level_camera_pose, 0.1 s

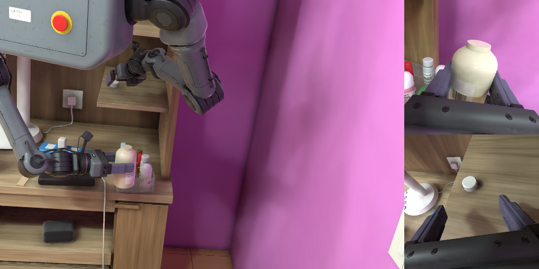R -212 580 1748, -36 61 71, 89 1 45, 94. L -142 743 1433, 90 7 43, 43 0 -90, 64. Base. Camera 1560, 5 39 92, 99 -14 0
R447645687464561571589501545094 L465686608590507543543500410064 B500500500

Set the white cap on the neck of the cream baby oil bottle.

R444645691464561571590500545094 L465686608590506543543500410054
